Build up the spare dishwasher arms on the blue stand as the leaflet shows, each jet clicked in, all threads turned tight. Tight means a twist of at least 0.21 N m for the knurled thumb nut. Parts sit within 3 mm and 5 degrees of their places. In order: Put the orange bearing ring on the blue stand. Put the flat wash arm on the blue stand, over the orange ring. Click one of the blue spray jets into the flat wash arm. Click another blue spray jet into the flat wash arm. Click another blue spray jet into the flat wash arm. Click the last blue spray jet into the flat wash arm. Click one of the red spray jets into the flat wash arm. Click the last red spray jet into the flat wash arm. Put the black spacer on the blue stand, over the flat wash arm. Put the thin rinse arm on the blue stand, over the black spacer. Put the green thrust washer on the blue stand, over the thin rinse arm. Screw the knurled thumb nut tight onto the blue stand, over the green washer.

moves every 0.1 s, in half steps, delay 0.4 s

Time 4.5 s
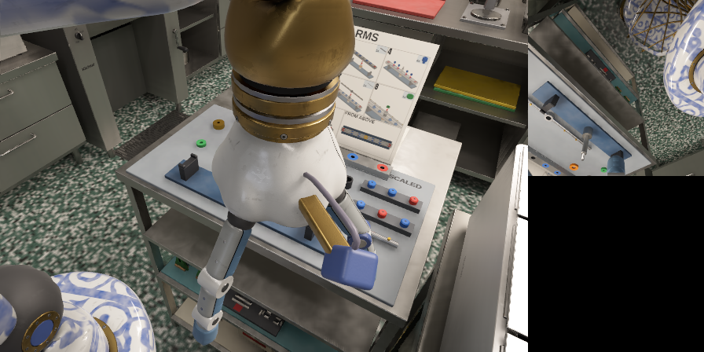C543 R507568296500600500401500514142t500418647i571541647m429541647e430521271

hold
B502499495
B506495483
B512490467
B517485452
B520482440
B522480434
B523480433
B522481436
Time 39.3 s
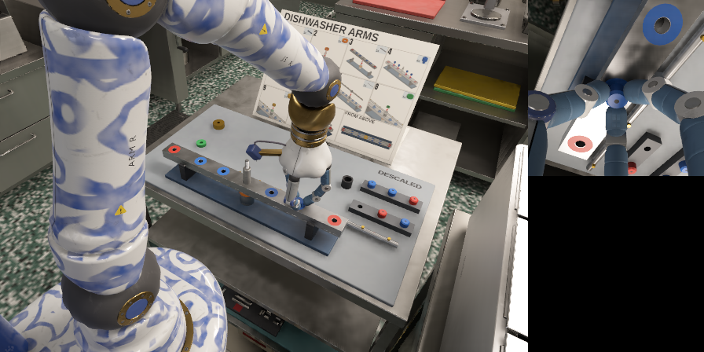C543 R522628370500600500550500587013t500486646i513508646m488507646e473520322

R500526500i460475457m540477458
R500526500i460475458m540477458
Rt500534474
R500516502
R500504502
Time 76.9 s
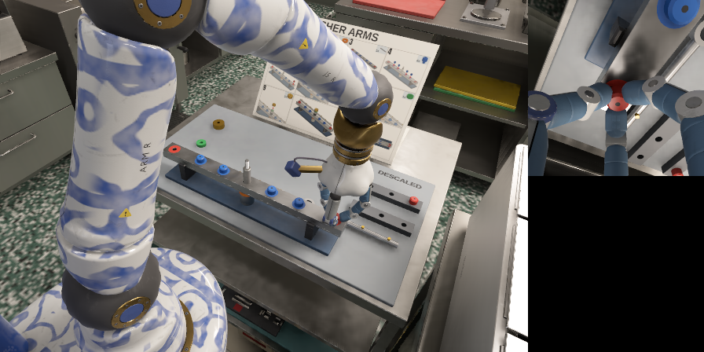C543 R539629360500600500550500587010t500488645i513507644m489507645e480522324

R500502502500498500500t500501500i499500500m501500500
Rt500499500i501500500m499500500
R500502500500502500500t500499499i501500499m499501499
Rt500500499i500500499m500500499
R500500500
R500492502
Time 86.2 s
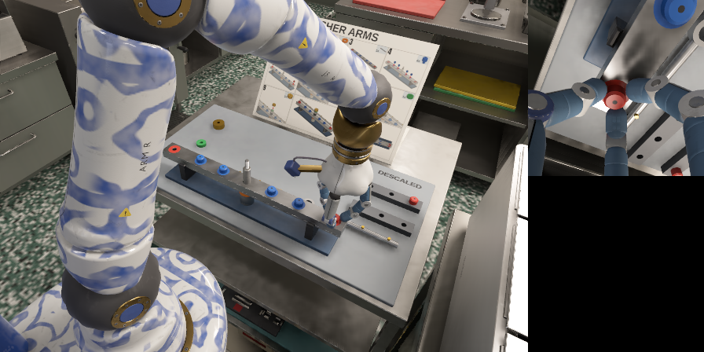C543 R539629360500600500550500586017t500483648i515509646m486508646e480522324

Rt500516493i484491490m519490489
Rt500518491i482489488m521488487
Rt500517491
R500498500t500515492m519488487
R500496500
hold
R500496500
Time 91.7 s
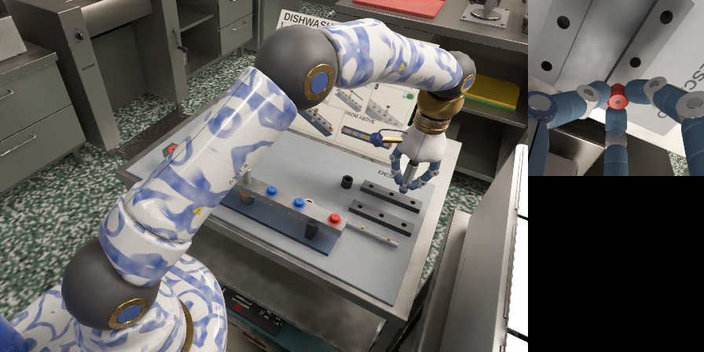C543 R578632388500600500550500586013t500487646i514509646m488507646e511548346

R395478519
R393480519
R393482519
R393484517
R393484517
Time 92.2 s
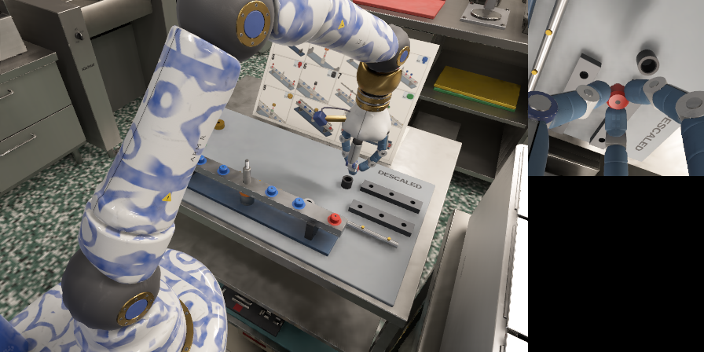C543 R550624393501600500550499586012t500487646i514508646m488507646e492532342

R395484519
R395486519
R395488519
R393488519
R393490519
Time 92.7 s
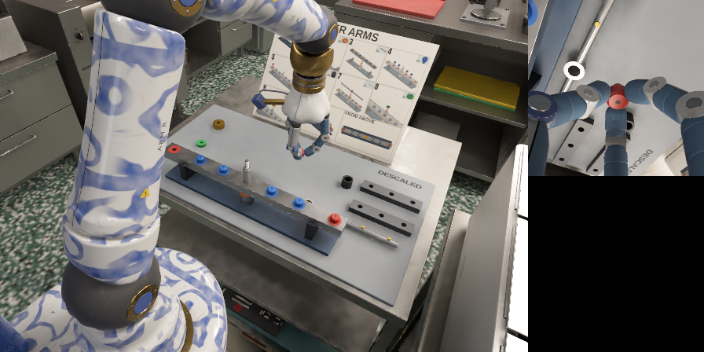C543 R521619398500600500550500586012t500487646i514508646m488507646e477524336

R393492517
R395494517
R395496519502500502500
R393500519
R395506517
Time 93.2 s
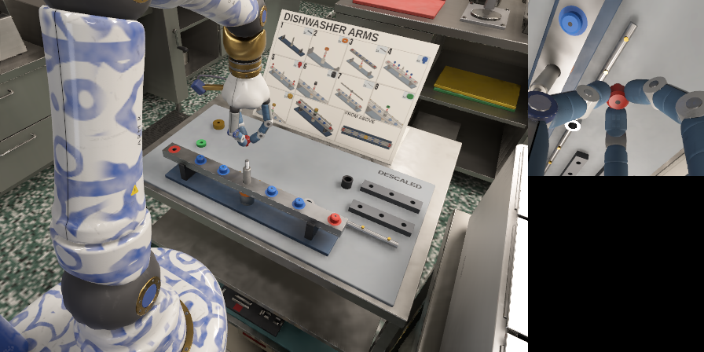C543 R492616403500600500550500586012t500487646i514508646m488507646e467521332

R405514516
R435522512
R466528507
R488520503
R496510500500500500500
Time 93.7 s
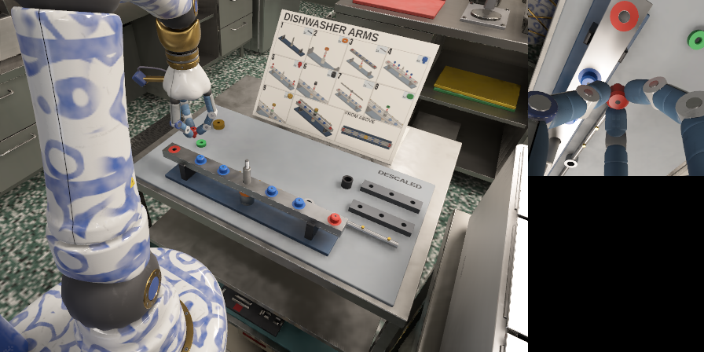C543 R463616408500600500550500586012t500487646i514508646m488507646e461521332

R500504500
hold
hold
hold
R500516496
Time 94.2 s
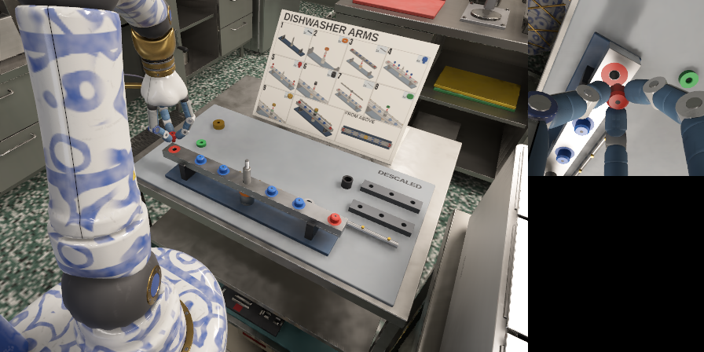C543 R453621410500600500550500586012t500487646i514508646m488507646e460522336

R497532494
R498532498
R500524498
R500514500
hold
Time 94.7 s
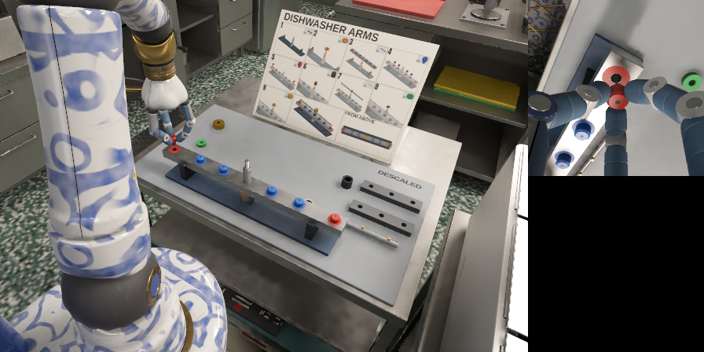C543 R453624409500600500550500586012t500487646i514508646m488507646e460523337

R500500500
hold
Rt501513494i485490491m514492492
Rt501524485i471483478m527484479
Rt501535474i460476460m539477461
R500506500t501536471i459475456m540476457
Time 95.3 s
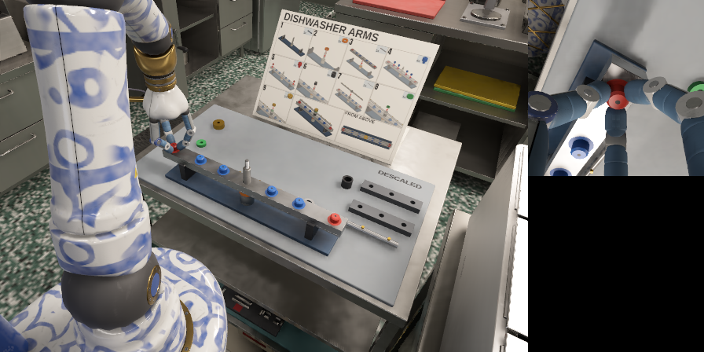C543 R453628409500600500550500586012t500487646i514508646m488507646e460523339

R500514500t501535472
R500522500m540477458
R500530500t501534473i460476458
R502532500m540477457
R502530500
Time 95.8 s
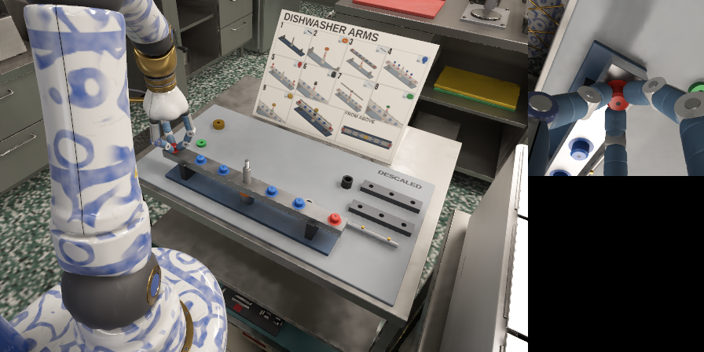C543 R452629409500600500550500586010t500488645i512508645m489506645e460523339

R502518500
R502504500
R502498500
R500496500
R500496500
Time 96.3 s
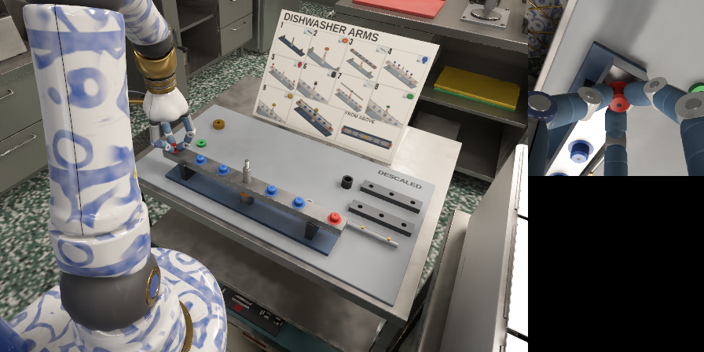C543 R452629409500600501550499586010t500489644i512508645m489506645e460523340

R500496500
hold
hold
hold
Rt500519489i476485483m524486483
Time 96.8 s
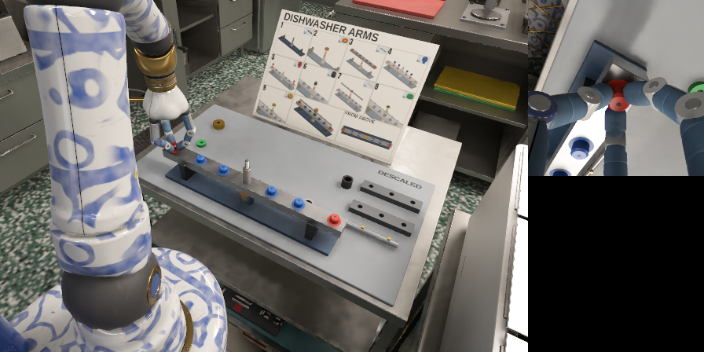C543 R453628409500600500550500586010t500489645i512508645m489506645e460524339

R500502500t500499500i499500500m501500500
Ri501500500m500501500
Rt500499500i501500500m499501500
Rt500499499i501500499
Rm500500499
R500494502t500500499
R500486502
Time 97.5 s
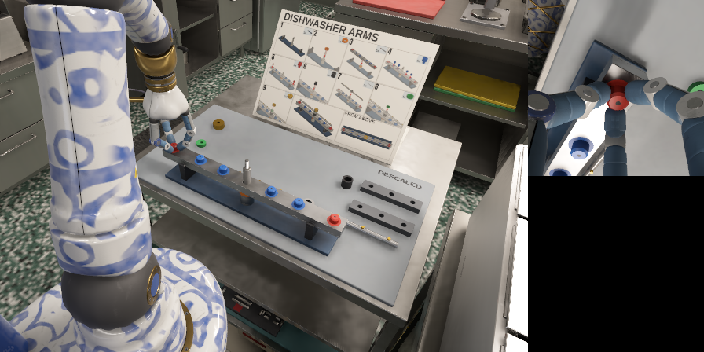C543 R453628409500600500550500586014t500486646i514509646m487507646e460523339

R500482502i499500500
R500484500
hold
R500498500
hold
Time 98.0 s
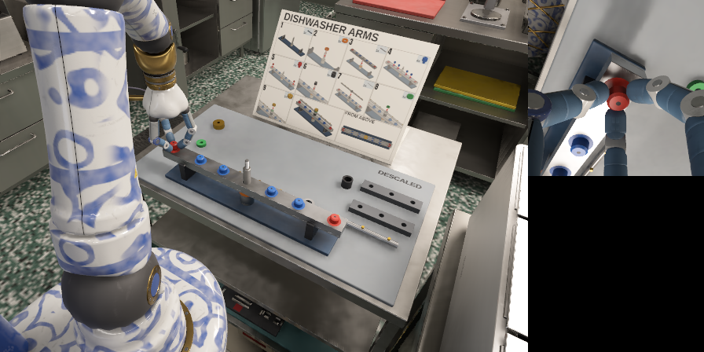C543 R453627409500600500550500586016t500485645i515509645m486508645e460523339

Rm501499499
Ri498500499
R500506500
R500514500
R500516500
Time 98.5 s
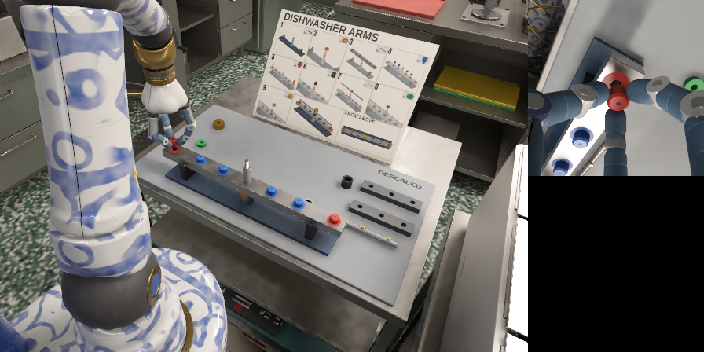C543 R452625409500600500550500586016t500485645i515510646m486508645e460523338

R500514500t500501500m501500500
R500508500i499499500
hold
Rm502500500
hold
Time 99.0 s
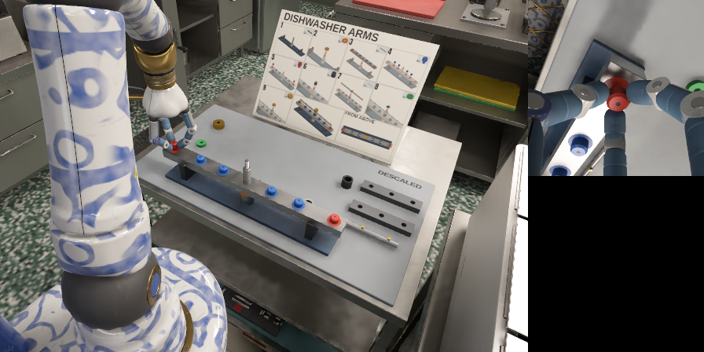C543 R452628409500600500550500586016t500485645i514510645m486507645e460523339

Rt500499500i502501500m500501500
R500500500500498500500t500492501i507503501m494504501
Rt500489501i509504501m492506501
Rt500492501i506502501
R502500500500502500500m497502500
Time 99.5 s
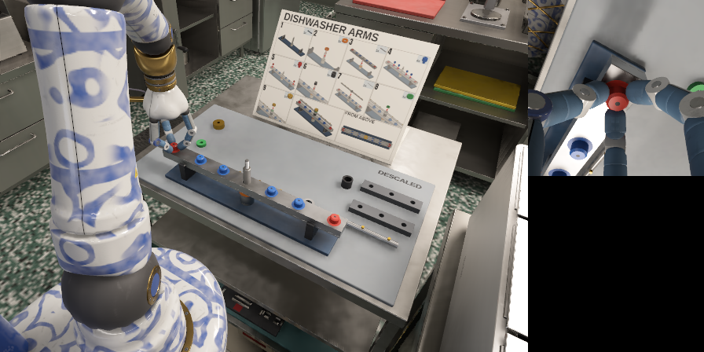C543 R452628409500600500550500586016t500485645i514510645m486507646e460524339

hold
R500500500
hold
hold
hold
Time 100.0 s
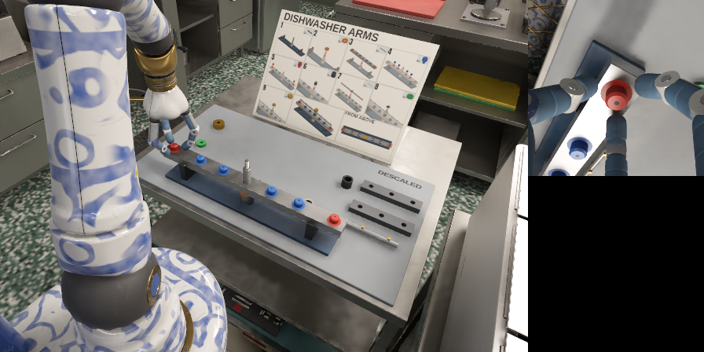C543 R453629409500600500550500586034t500475646i522512646m479513646e460524339

hold
R500492500
R500486500
R500484500
R500484500
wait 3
Rt500504500i496498500m503498500
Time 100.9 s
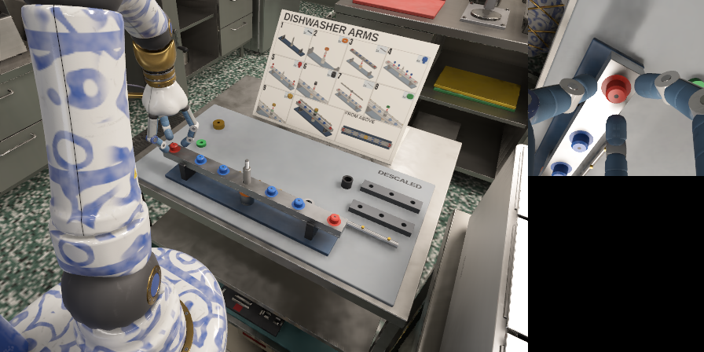C543 R452626409500600500550500586034t500475646i522513647m479512646e460523338

hold
Rt500504500i496498500m503498500
Rt500504500i496497500m504498500
Rt500504500i496497500m504498500
Rt500504500i496497500m504498500
Rt500504500i495498500m504498500
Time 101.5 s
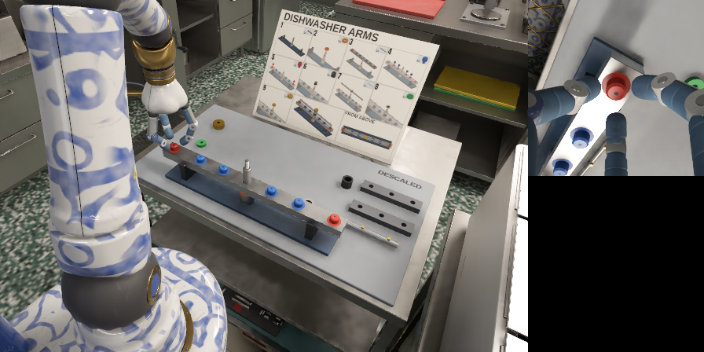C543 R452625410500600500550500586027t500478646i519511647m481511646e460523338

Rt500504500i495498500m504498500
Rt500504500i495498500m504498500
Rt500504500i495497500m504497500
Rt500504500i495497500m504497500
Rt500504500i495497499m504497500
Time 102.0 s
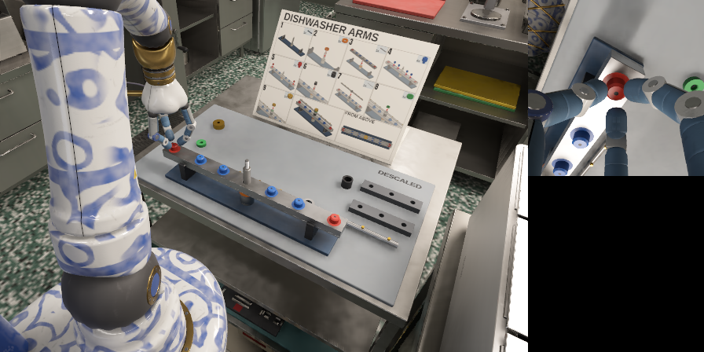C543 R452625409500600500550500586015t500484646i513508647m486508646e460523338

Rt500504500i495497499m504498500
Rt500504500m504498500
R500502500t500505500i497498500m505498500
R500508500t500502499i496498498m504498498
R502516500t500504498i494496497m506497497
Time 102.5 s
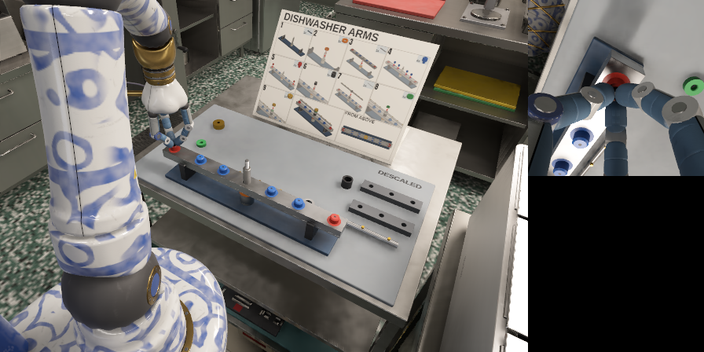C543 R452625409500600500550500586002t500490646i507504647m492505647e460523338

R500526498m506497496
R500530498
R500532498t500507497i491496496m509496495
hold
R500532498
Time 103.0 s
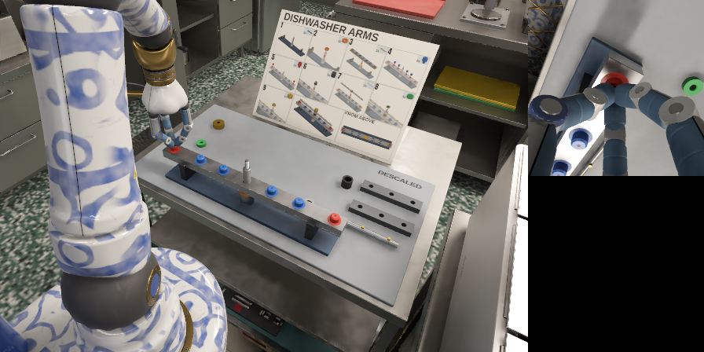C543 R453626410500600501550499586000t500492647i506502647m492503647e460523338

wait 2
R502514498t500505497i493497497m508497496
R502500498t500498498i501501499m501501498
R500498498t500491499i509506500m494505499
R500500498t500489500i512507500m490507500
R500502500t500491501i510506501
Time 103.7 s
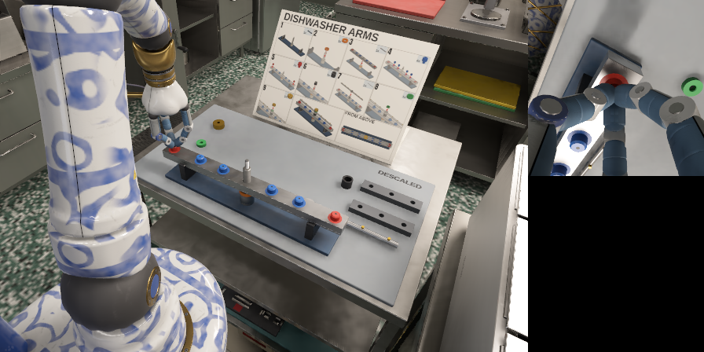C543 R452626410500600501550499586000t500492647i506502646m492503647e460523338

R500504500
R500506500
R500510500
R500510500
R500508500
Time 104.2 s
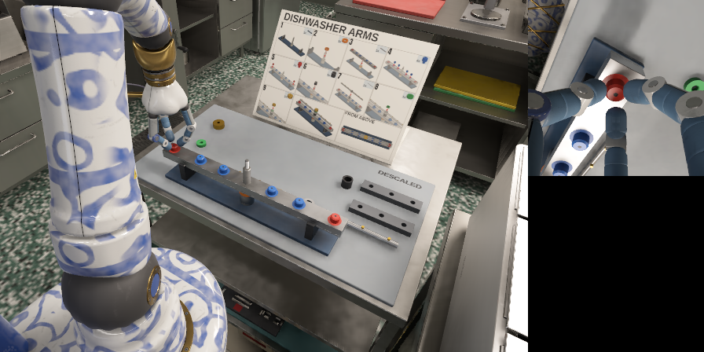C543 R452626409500600500550500586019t500482646i515508646m485509646e460523338

hold
hold
hold
Rt500505500i496498500m504498500
hold
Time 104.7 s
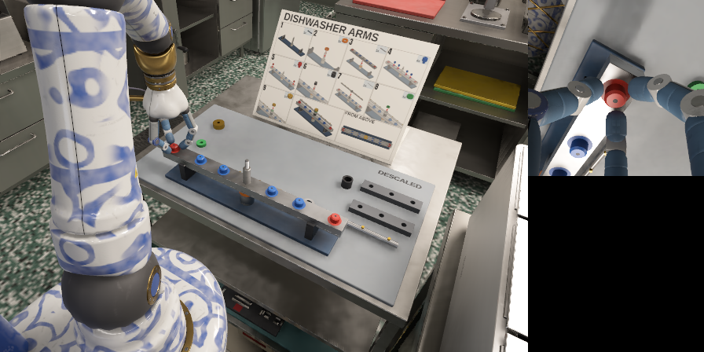C543 R452628409500600500550500586024t500480647i517510647m482510646e460524339

Rt500505500i495497500m504498500
Rt500501500i495497500m504497500
Ri498499500m504497500
Rt500507497i493496496m507496496
Rt500513494i486492491m514492492
Rt500513494i485492491m514492491
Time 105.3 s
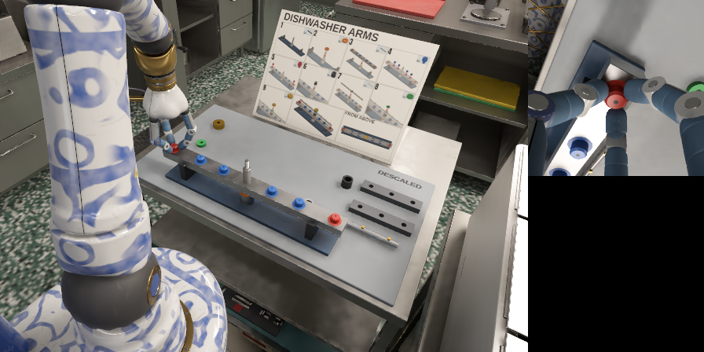C543 R452628409500600500550500586015t500484647i513508647m486508647e460524339

R500498500
R500494500i487492492
hold
R500496500
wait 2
R500502500t500509496i490494494m510494494
R500506500t500503498i496498498m503498498
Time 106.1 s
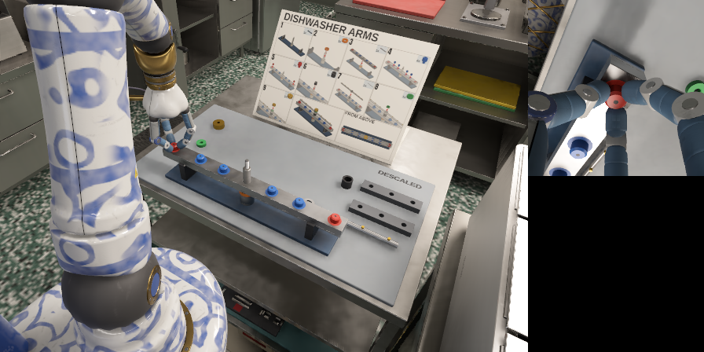C543 R452628409500600500550500586012t500486647i512507646m487507646e460523339

Rt500499500i501500500m499500500
R502496500t500499500i501501500m499501500
R506476497t500498500i502501500m499501500
R516456497500498500500t500498500m498501500
R546460496500492500500t500494500i505503500m495503500
R578474493500486500500t500489500i509505500m490505500
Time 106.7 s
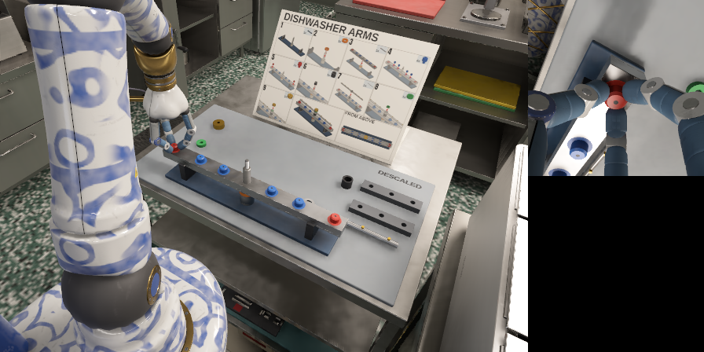C543 R452628410500600500550500586014t500485647i513507647m486508646e460524339

R598490493500484500500t500489500i510506500m491505500
R602498491498482500500
R602506491498484500500
R602510493500486498500
R602512493500486498500
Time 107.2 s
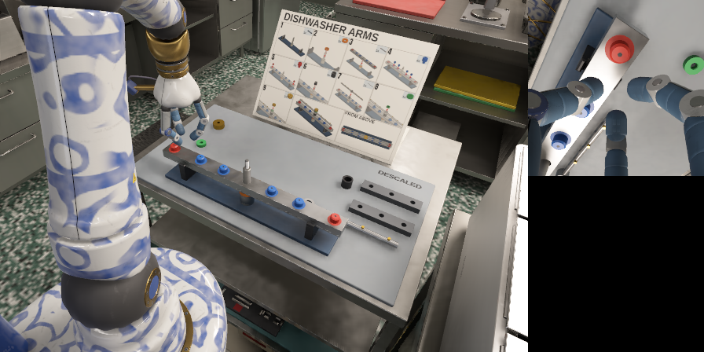C543 R462620409500600501545500589026t500478647i518510647m482511646e462522335

R602514491500484498500
R602514491500486498500
R600516491500486498500
R600518493500486500500
R600520493500486500500
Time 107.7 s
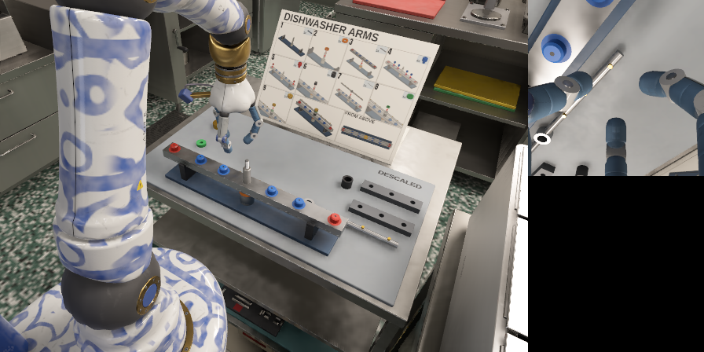C543 R490622407499600500532500595042t500471647i525515647m475514646e469523336

R600522491500486498500
R600522491500486498500
R600524493500484498500
R598526493502484498500
R596530494502486498500
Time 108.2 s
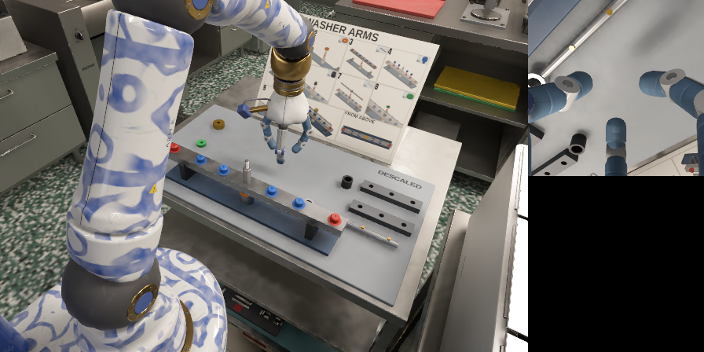C543 R518627404499600500518500598042t500471647i525515647m475514646e480528341

R588530494500488498500
R562530497500492498500
R532528497
R512518499
R504508500500500500500
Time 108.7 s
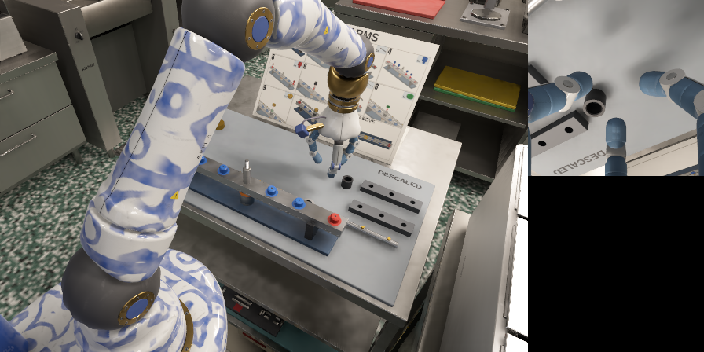C543 R545634402500600500504500600042t500471647i525515647m475514646e495537347

R502502500
hold
R500500500
hold
hold
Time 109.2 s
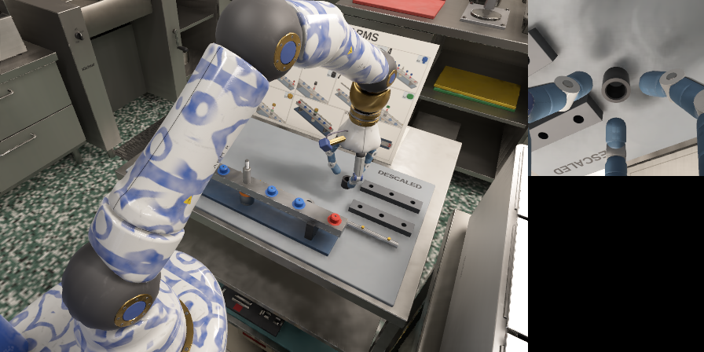C543 R554640402500600500500500600042t500471647i525515647m475514646e502542349

R498508500t500506500i495497500m505497500
R498518500t500512500i490494500m509494500
R498522500t500513500i489494500m510494500
R500520500t500503499i496498499m503498499
R500512500t500506497i492495496m508496496
Rt500509495i488493493m513493493
Rt500511496i487492494m513492494
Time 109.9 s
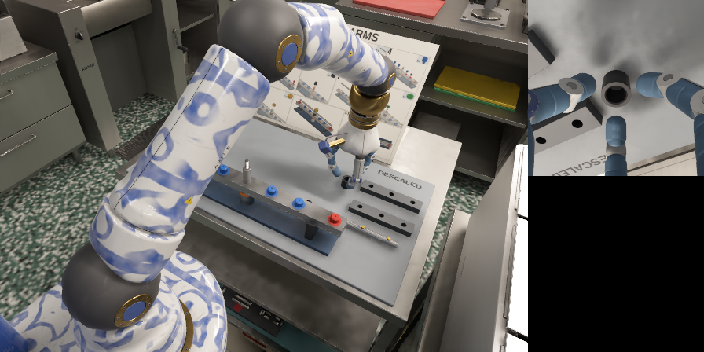C543 R554642402500600500500500600032t500476647i521512647m479512647e502543349

hold
hold
R500498500
R500488500
R498474498
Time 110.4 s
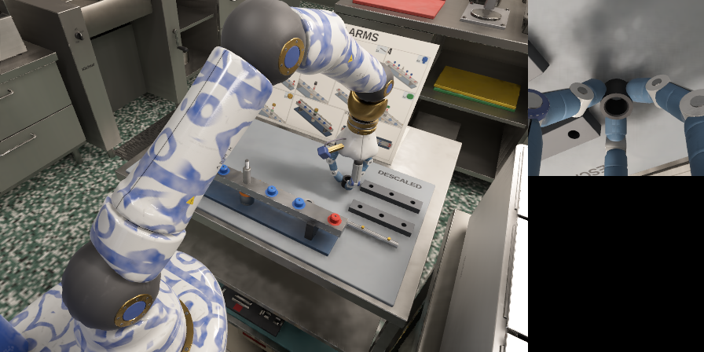C543 R554645402500600500500500600019t500483646i516509646m485509645e503544350

R484458495500504500500
R467448489500510500500
R444440483500518500500
R426438476500522500500
R415438473500524500500
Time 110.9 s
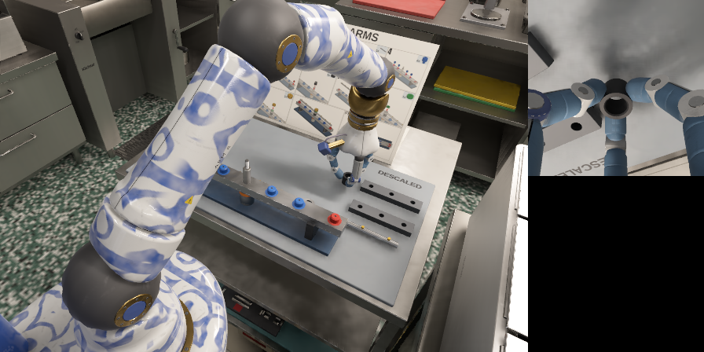C543 R553641401500600500501500600019t500483646i516508646m485509646e502543349

R413442473500524500500
R413446471500524502500
R411446472498524502500
R407448472498524502500
R407452472500524502500
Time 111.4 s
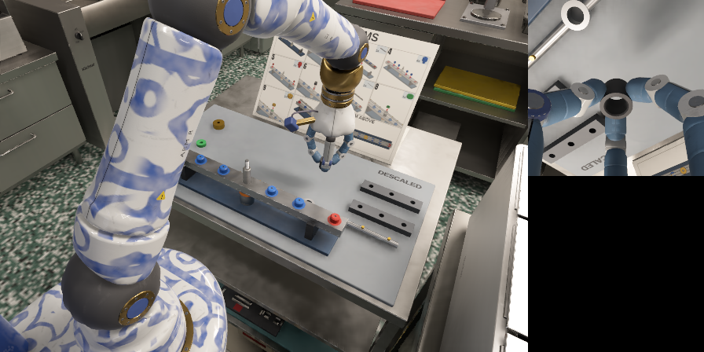C543 R535625396501600501519499598019t500483646i516508646m485509646e488530340

R409456472500526502500
R413464473498526502500
R436484480498516502500
R463500489498508502500
R484506495
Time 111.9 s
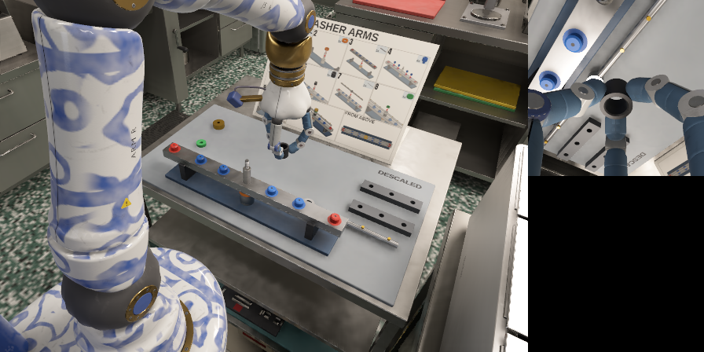C543 R511611388501600501540499591019t500483646i516508646m485509646e470520325

R492504499
hold
hold
R500500500t500510495i487494493m511492494
hold
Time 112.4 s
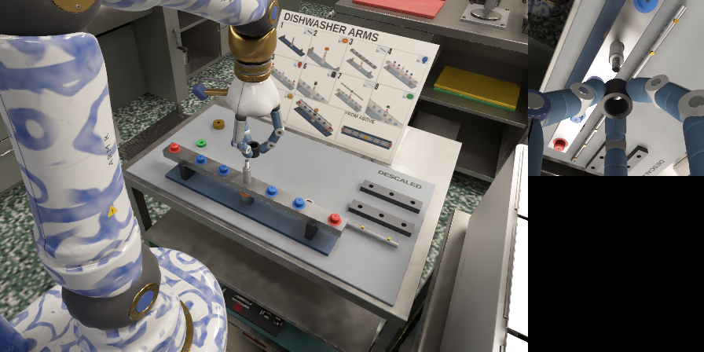C543 R499608385500600500550500586019t500483646i516508646m485509646e463518316

R500500500
hold
R498502500
R490512501
R484526501
R488536501i489493494
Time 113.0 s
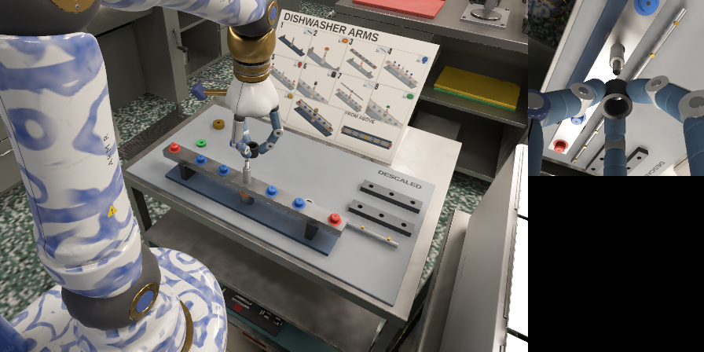C543 R498608385500600500550500586019t500483646i515509646m484508646e463518316

R494540501
R498534500
R500528500
R500534498
R502542500
